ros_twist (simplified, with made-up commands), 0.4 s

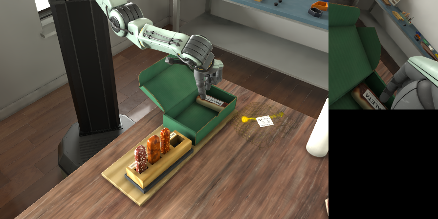R 608 393 126, 7 8 -99, -77 64 0, 18, tips 19 30 149, 20 83 151, 8 52 89, -14 49 79. Base. Camera 1450 14 843, -72 19 -67, 26 97 0

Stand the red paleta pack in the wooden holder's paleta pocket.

twist: {linear: {x: -0.013, y: 0.022, z: -0.039}, angular: {x: 0.00, y: 0.00, z: 0.00}}
gripper: {position: 0.035}
thumb: {thumb_x: -0.001, thumb_y: -0.032, thumb_z: 0.000}
index: {index_x: -0.002, index_y: 0.033, index_z: -0.001}
middle: {middle_x: 0.000, middle_y: 0.000, middle_z: 0.000}
ring: {ring_x: 0.000, ring_y: 0.000, ring_z: 0.000}
cmd_vel: {linear: {x: 0.000, y: 0.000}, angular: {z: 0.000}}
